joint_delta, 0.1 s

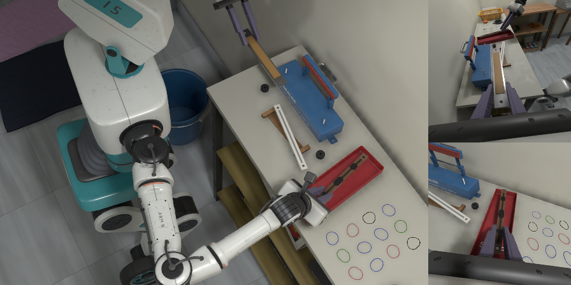R joints 84 102 -83 115 -80 46 -13, 469 -433 63, 65 26 -71, 38 -92 1, 18. L joints 79 56 -66 106 117 -65 144, 468 88 127, 10 -76 -64, -99 -13 0, 32. Torso joints 261. Base. Camera -54 -970 1620, 17 45 -88, 93 -37 -1

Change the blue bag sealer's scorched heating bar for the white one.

R490505487508492474504482 L499501501500501501499468 B500500500
